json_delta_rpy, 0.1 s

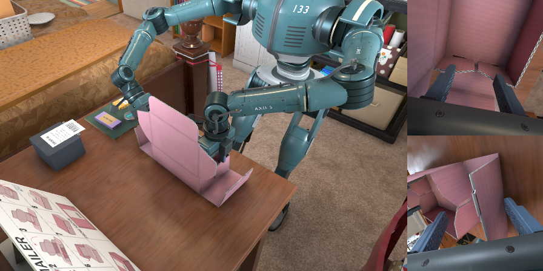R 517 -171 50, -1 70 -72, -2 -72 -70, 88. L 523 88 76, 0 0 -100, -100 -1 0, 60. Base. Camera 969 448 724, -54 -49 -68, -67 74 0

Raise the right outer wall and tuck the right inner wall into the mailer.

{"right": {"position": {"x": 0.8, "y": 4.5, "z": 5.4}, "rotation": {"roll": 1.6, "pitch": 0.2, "yaw": 0.0}}}
